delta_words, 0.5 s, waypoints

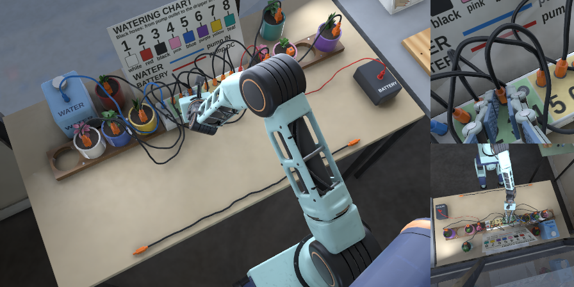R -87 1107 658, -19 69 70, 97 0 26, 14. Base. Camera 1200, -1 92 40, 100 1 0

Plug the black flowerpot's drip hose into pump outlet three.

R right 1 down 16 near 2 tipnear 1 close 6 B500500500
